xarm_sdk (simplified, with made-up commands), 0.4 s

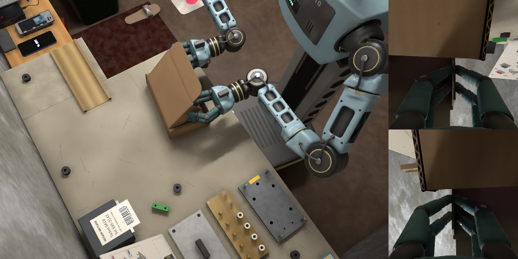R 484 -89 112, 99 -5 -14, 6 100 5, 0, tips 19 -7 130, 19 5 130, -19 6 131, -19 -6 131. L 485 101 113, 99 6 -14, -7 100 -4, 0, tips 19 7 130, 19 -5 130, -19 -6 130, -19 6 130. Base. Camera 704 522 1114, -19 -34 -92, -92 38 5
right.set_servo_cartesian([483.9, -88.6, 111.6, 162.1, 81.5, 159.0])
right.set_gripper_position(0)
right.move_thumb(18.8, -6.8, 129.6)
right.move_index(18.6, 5.3, 130.4)
right.move_middle(-18.6, 5.8, 130.8)
right.move_ring(-18.6, -6.3, 130.9)
left.set_servo_cartesian([484.7, 100.9, 112.9, -162.6, 81.6, -158.9])
left.set_gripper_position(0)
left.move_thumb(18.5, 7.4, 130.1)
left.move_index(18.6, -4.6, 130.4)
left.move_middle(-18.6, -6.1, 130.0)
left.move_ring(-18.6, 6.1, 130.3)
base.move(0.0, 0.0, 0.0)

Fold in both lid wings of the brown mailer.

right.set_servo_cartesian([478.1, -87.4, 102.6, 123.5, 87.1, 120.6])
right.set_gripper_position(28)
right.move_thumb(18.8, -11.3, 130.1)
right.move_index(18.6, 10.1, 130.7)
right.move_middle(-18.6, 10.3, 131.0)
right.move_ring(-18.6, -11.2, 131.4)
left.set_servo_cartesian([478.7, 100.0, 103.1, -124.0, 86.9, -121.0])
left.move_thumb(18.7, -20.4, 111.1)
left.move_index(18.6, 34.0, 97.7)
left.move_middle(-18.6, 31.0, 98.7)
left.move_ring(-18.6, -32.0, 98.5)
